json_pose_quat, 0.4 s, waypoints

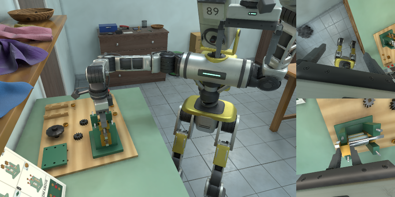R 438 -352 982, -1 1 -100, -74 -68 0, 26. L 392 94 1305, 0 0 -100, 0 -100 0, 110. Base. Camera 969 80 1486, -78 -35 -51, -40 91 0
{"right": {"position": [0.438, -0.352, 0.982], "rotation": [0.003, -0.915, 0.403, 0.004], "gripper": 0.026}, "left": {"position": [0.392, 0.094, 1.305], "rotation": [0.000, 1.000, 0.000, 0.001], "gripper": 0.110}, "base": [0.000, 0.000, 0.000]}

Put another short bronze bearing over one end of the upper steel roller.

{"right": {"position": [0.438, -0.352, 0.973], "rotation": [0.005, -0.915, 0.403, 0.000], "gripper": 0.015}}
